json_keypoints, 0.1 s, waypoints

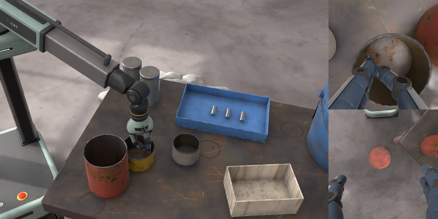R 650 1 1154, 0 0 -100, 0 100 0, 126, tips 0 -75 146, 12 74 147, -12 74 147. L 604 494 778, 11 -2 -99, -18 -98 0, 0, tips 0 -16 141, 12 -22 158, -12 -24 158. Camera 1403 112 1813, -62 37 -69, 49 87 3
{"right": {"points": [650.4, 0.8, 1273.5, 650.4, -72.4, 1153.6, 650.3, 73.7, 1153.4], "thumb": [0.0, -74.9, 145.6], "index": [11.5, 73.6, 146.7], "middle": [-11.5, 73.6, 146.7]}, "left": {"points": [590.5, 496.4, 896.8, 601.9, 484.2, 777.6, 605.5, 503.9, 777.6], "thumb": [0.0, -15.9, 141.0], "index": [11.5, -22.4, 157.6], "middle": [-11.5, -23.9, 157.8]}}

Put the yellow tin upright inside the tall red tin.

{"right": {"points": [650.1, 0.8, 1274.1, 650.1, -72.4, 1154.2, 650.1, 73.7, 1154.1]}, "left": {"points": [590.6, 496.2, 897.2, 601.7, 483.0, 778.0, 605.7, 504.8, 778.0], "thumb": [0.0, -4.9, 141.7], "index": [11.5, -30.6, 157.5], "middle": [-11.5, -31.5, 157.7]}}
